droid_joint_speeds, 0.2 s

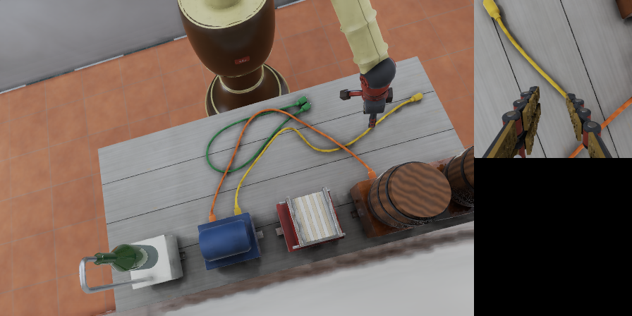R joints -27 30 33 76 14 34 -55, 613 341 112, 7 19 -98, 94 -34 0, 38. Torso joints 275. Base. Camera 943 -71 1119, -31 -5 -95, 26 96 -14

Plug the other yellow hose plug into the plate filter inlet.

[-0.37, 0.24, -0.12, -0.30, -0.01, 0.21, -0.23, 0.71, 0.000, 0.000, 0.000, 0.00]
